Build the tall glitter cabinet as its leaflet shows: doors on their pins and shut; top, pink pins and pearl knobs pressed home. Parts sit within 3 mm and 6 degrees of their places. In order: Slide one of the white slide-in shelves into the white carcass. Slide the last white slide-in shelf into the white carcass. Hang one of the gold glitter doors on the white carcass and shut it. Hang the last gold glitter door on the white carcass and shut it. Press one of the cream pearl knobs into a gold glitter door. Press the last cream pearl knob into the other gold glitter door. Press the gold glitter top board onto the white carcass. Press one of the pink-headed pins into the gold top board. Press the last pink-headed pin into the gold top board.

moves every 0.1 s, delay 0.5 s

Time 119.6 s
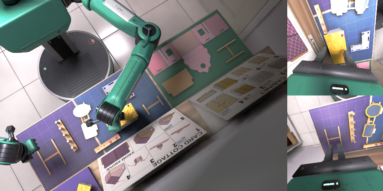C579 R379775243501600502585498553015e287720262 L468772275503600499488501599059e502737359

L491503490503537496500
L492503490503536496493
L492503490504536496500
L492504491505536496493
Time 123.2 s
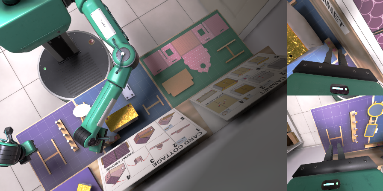C579 R377775242500600502585499553015e286720263 L455804251533594491478498402020e480739339

R501499501 L502522502
L501511501
L500504501
hold
hold
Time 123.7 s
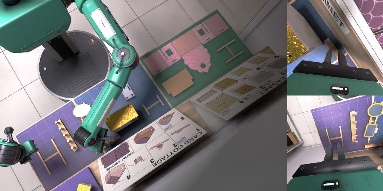C579 R378775242500600502585499553015e286720263 L455806251533594491478498402020e480740339

L501499502500500500480
hold
hold
hold
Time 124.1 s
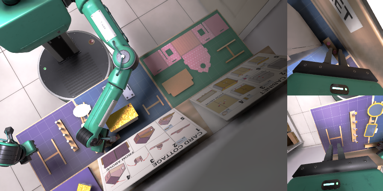C579 R378775242500600502585499553015e286720263 L456813251533594491478498402020e479744339

hold
hold
L500491501
L500481501
